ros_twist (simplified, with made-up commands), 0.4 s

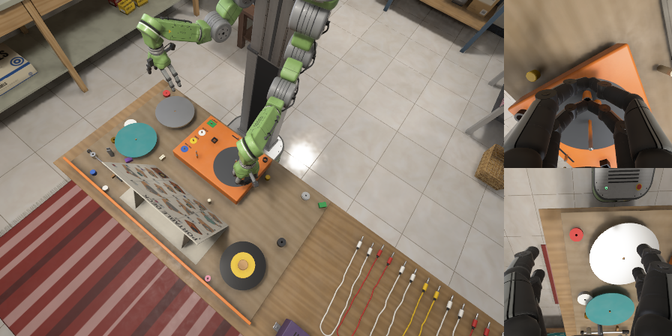R 365 -275 156, 0 0 -100, 0 100 0, 126, tips 18 -74 147, 18 74 147, -18 74 147, -18 -74 147. L 496 296 105, 1 0 -100, 86 -50 0, 0, tips 18 6 146, 18 -5 146, -18 -5 146, -18 5 146. Base. Camera 876 508 1114, -39 -19 -90, -61 79 10

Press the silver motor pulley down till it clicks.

right_twist: {linear: {x: -0.002, y: -0.001, z: 0.000}, angular: {x: 0.00, y: 0.00, z: 0.00}}
right_gripper: {position: 0.126}
right_thumb: {thumb_x: 0.000, thumb_y: 0.000, thumb_z: 0.000}
right_index: {index_x: 0.000, index_y: 0.000, index_z: 0.000}
right_middle: {middle_x: 0.000, middle_y: 0.000, middle_z: 0.000}
right_ring: {ring_x: 0.000, ring_y: 0.000, ring_z: 0.000}
left_twist: {linear: {x: -0.002, y: 0.000, z: -0.018}, angular: {x: 0.00, y: 0.00, z: 0.00}}
left_gripper: {position: 0.000}
left_thumb: {thumb_x: 0.000, thumb_y: 0.032, thumb_z: 0.017}
left_index: {index_x: 0.000, index_y: -0.049, index_z: 0.027}
left_middle: {middle_x: 0.000, middle_y: -0.051, middle_z: 0.027}
left_ring: {ring_x: 0.000, ring_y: 0.047, ring_z: 0.028}
cmd_vel: {linear: {x: 0.000, y: 0.000}, angular: {z: 0.000}}
